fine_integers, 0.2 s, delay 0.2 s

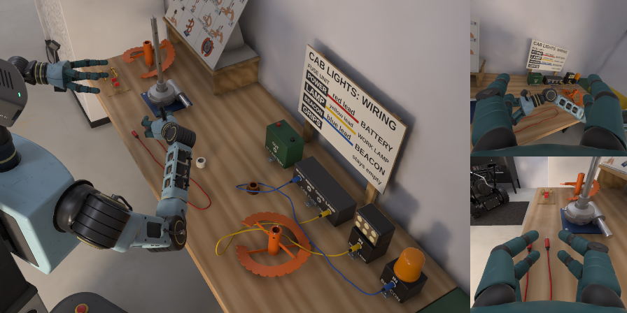R 594 57 91, 43 81 -40, 89 -47 0, 28, tips 19 -22 131, 19 22 131, -19 22 131, -19 -22 131. L 436 90 361, 54 -84 -7, -79 -53 31, 112, tips 19 66 131, 19 -66 131, -19 -66 131, -19 66 131. Base. Camera -326 -784 1180, 60 35 -72, 51 -86 1
59434,5694,9078,-19186,-11583,-12527,2801,1854,-2203,13127,1857,2218,13111,-1857,2227,13122,-1857,-2233,13114,43577,8964,36092,17288,-6162,13477,11170,1858,6611,13104,1857,-6615,13100,-1857,-6615,13100,-1857,6615,13101,0,0,0

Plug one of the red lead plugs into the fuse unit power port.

60791,9461,4432,-17946,-11722,-12796,2823,1854,-2204,13124,1857,2249,13104,-1857,2220,13126,-1857,-2279,13074,43575,8992,36092,17275,-6182,13484,11170,1858,6612,13103,1857,-6616,13100,-1857,-6616,13100,-1857,6616,13100,7,-1,-3
